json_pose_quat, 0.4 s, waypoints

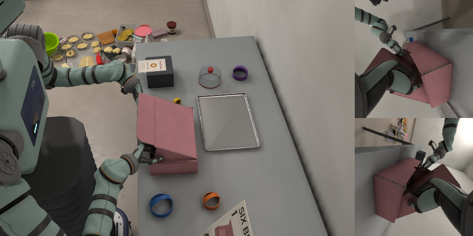R 413 -13 915, 88 8 -47, -4 100 9, 0, tips 13 36 102, 17 45 104, 4 47 104. L 416 210 906, 87 -14 -47, 11 99 -8, 0, tips 14 -35 103, 18 -45 104, 4 -45 103. Base. Camera 427 -707 1880, 4 66 -75, 100 -8 -2
{"right": {"position": [0.413, -0.013, 0.915], "rotation": [0.512, 0.006, 0.858, 0.048], "gripper": 0.000, "thumb": [0.013, 0.036, 0.102], "index": [0.017, 0.045, 0.104], "middle": [0.004, 0.047, 0.104]}, "left": {"position": [0.416, 0.210, 0.906], "rotation": [0.510, 0.027, 0.857, -0.064], "gripper": 0.000, "thumb": [0.014, -0.035, 0.103], "index": [0.018, -0.045, 0.104], "middle": [0.004, -0.045, 0.103]}, "base": [0.000, 0.000, 0.000]}

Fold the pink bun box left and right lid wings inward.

{"right": {"position": [0.413, -0.013, 0.913], "rotation": [0.514, 0.003, 0.857, 0.044], "gripper": 0.004, "thumb": [0.013, 0.033, 0.103], "index": [0.017, 0.049, 0.104], "middle": [0.004, 0.050, 0.104]}, "left": {"position": [0.416, 0.210, 0.905], "rotation": [0.512, 0.027, 0.856, -0.063], "gripper": 0.003, "thumb": [0.013, -0.032, 0.103], "index": [0.017, -0.049, 0.105], "middle": [0.004, -0.048, 0.104]}}
